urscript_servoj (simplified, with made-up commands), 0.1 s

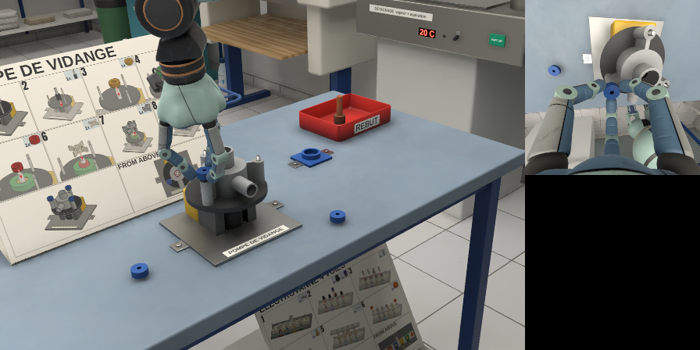R joints -39 36 80 -15 61 165, 455 330 130, 6 -14 -99, -48 -87 9, 24, tips 0 -20 147, 17 10 146, -19 9 146. Torso joints 274. Base. Camera -247 751 514, 72 -54 -44, -62 -78 -5
servoj([-0.6824, 0.6261, 1.4009, -0.2651, 1.0610, 2.8878])
rq_move(212)
set_thumb([0.000, -0.020, 0.147])
set_index([0.017, 0.010, 0.146])
set_middle([-0.019, 0.009, 0.146])
set_torso([0.274])
set_base([0.000, 0.000, 0.0000])

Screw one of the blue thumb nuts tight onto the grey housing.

servoj([-0.6837, 0.6234, 1.3964, -0.2662, 1.0697, 2.5570])
rq_move(205)
set_thumb([0.000, -0.021, 0.147])
set_index([0.018, 0.011, 0.146])
set_middle([-0.020, 0.010, 0.146])
set_base([0.000, 0.000, 0.0001])
